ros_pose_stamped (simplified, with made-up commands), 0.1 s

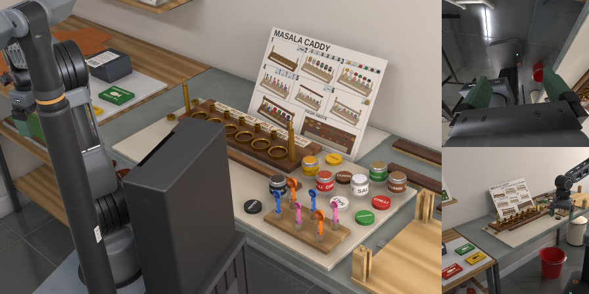R 382 -197 287, 0 0 -100, 0 -100 0, 94. Base. Camera -741 814 1096, 43 -72 -55, -88 -46 -9
pose: {position: {x: 0.3820, y: -0.1975, z: 0.2868}, orientation: {x: 1.000, y: 0.000, z: 0.000, w: 0.000}}
gripper: {position: 0.0940}
base: {forward: 0.0000, left: 0.0000, turn_left: 0.000}

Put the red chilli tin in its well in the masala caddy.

pose: {position: {x: 0.3819, y: -0.1979, z: 0.2866}, orientation: {x: 1.000, y: 0.000, z: 0.000, w: 0.000}}
base: {forward: 0.0002, left: 0.0000, turn_left: -0.001}
